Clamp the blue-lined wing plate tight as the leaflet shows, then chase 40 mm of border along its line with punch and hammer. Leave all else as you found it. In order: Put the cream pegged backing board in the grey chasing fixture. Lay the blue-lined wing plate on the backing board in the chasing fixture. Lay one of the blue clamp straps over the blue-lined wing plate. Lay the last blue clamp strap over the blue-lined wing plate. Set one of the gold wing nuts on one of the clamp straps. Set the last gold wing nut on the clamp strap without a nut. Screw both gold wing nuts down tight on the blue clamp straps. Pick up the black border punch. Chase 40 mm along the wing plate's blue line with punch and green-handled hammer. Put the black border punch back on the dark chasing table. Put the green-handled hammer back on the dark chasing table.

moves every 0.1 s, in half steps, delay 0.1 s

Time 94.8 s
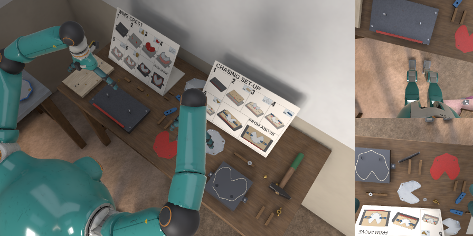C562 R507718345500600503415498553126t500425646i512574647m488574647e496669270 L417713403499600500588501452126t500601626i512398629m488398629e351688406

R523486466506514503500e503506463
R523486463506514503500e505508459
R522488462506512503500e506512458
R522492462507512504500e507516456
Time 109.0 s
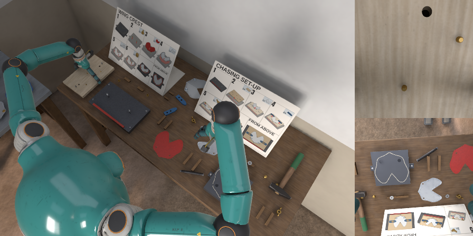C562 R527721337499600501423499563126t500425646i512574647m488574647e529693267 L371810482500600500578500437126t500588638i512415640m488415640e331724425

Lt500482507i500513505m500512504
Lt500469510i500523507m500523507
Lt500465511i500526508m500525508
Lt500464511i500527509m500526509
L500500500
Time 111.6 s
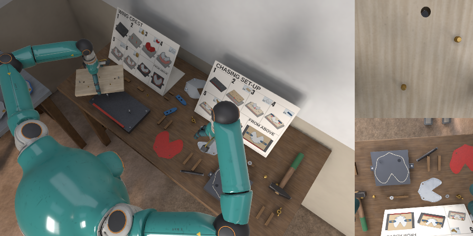C562 R527721337500600501423499563126t500425646i512574647m488574647e529693267 L397788455500600499505499400126t500585640i512416641m488416640e330715424

L564502433498560499500e536504515
L564502433498560499500e540502516
L562504436498558499500
L552522446498554499500
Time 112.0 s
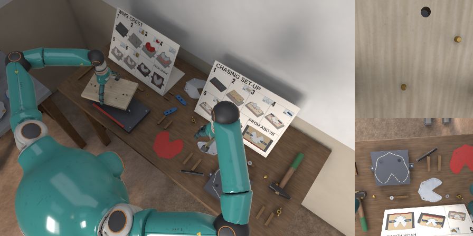C562 R527721337500600501423499563126t500425646i512574647m488574647e529693267 L412789441500600498460498408126t500585640i512416641m488416640e338716427

L540538460500544497500
L520530478500524500500
L506508495500508500500
L500498500t500468510m500529510
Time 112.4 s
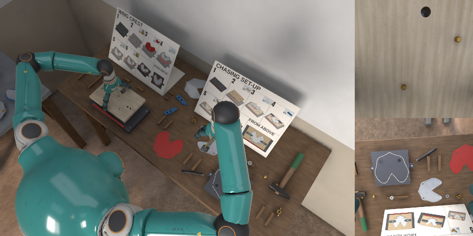C562 R527721337500600501423499563126t500425646i512574647m488574647e529693267 L419795434500600498437498422126t500585640i512416641m488416640e346720430

hold
E502500
E517500
E545500
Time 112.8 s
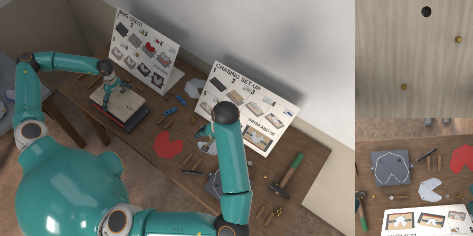C562 R527721337500600501423499563126t500425646i512574647m488574647e529693267 L419795434500600498437498423126t500585639i512417641m488417641e346720430

E579500
E608500
E627500
E632500
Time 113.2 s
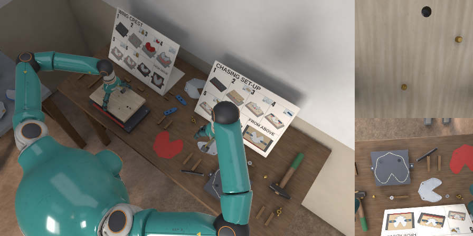C562 R527721337499600501423499563126t500425646i512574647m488574647e529693267 L419795434500600498437498422126t500585639i512417641m488417641e346720430

E623500
E600500
E565500
hold
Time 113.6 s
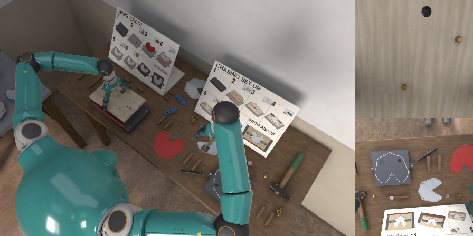C562 R527721337499600501423499563126t500425646i512574647m488574647e529693267 L419795434500600498437498422126t500585639i512417641m488417641e346720430

hold
hold
hold
hold
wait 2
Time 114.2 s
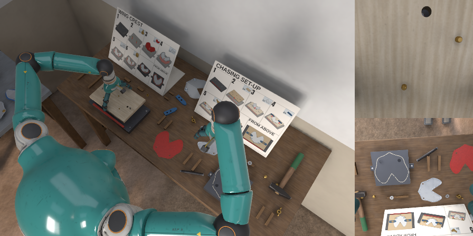C562 R527721337500600501423499563126t500425646i512574647m488574647e529693267 L419795434500600498437498422126t500585639i512417641m488417641e346720430

L500502500
L502506500502500502500
L504510500504500504500
L504508502
L502506500502500502500
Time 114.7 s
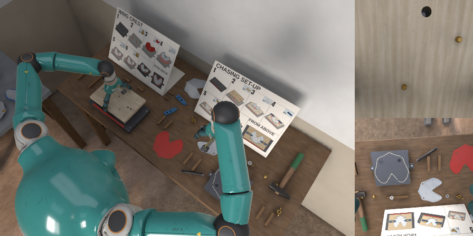C562 R527721337500600501423499563126t500425646i512574647m488574647e529693267 L419796434499600499437499422126t500585639i512417641m488417641e347721430

Lt500469510i500530509m500528509
L500502498
L500504500
L500508500
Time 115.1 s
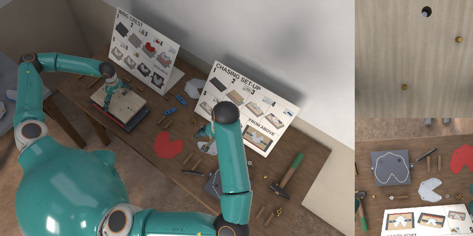C562 R527721337500600501423499563126t500425646i512574647m488574647e529693267 L419797434498600500437499422126t500586639i512417641m488417641e348722430

L500508500
L500508500
L500508500
L500510500
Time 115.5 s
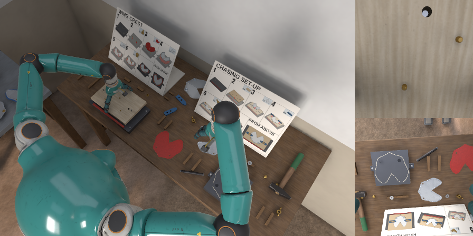C562 R527721337500600501423499563126t500425646i512574647m488574647e529693267 L419800434498600500437499422126t500586639i512417641m488417641e348723430

L500510500
L500508500
L500508500
L500510500
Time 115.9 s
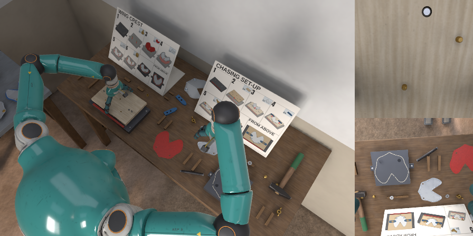C562 R527721337499600501423499563126t500425646i512574647m488574647e529693267 L419802434498600500437499422126t500586639i512417641m488417641e348724431

L500510498
L500508500
L500508500
L500508500
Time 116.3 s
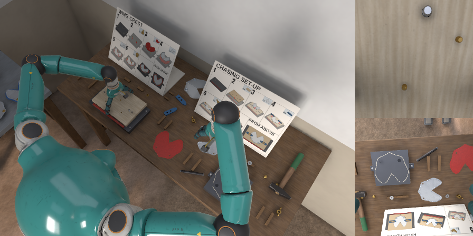C562 R527721337500600501423499563126t500425646i512574647m488574647e529693267 L419804434498600500437499422126t500586639i512417641m488417641e349725431

L500508500
L500506500
hold
hold
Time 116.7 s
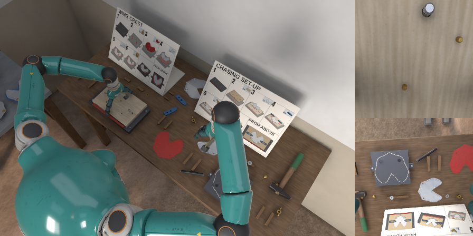C562 R527721337500600501423499563126t500425646i512574647m488574647e529693267 L419806434498600500437499422126t500586639i512417641m488417641e349726431

L500498500t500472510i500527509m500525508
Lt500488506i500512505m500511505
Lt500501500i500499500m500499500
Lt500501499i500498499m500498499
Lt500502498i500496497m500496497
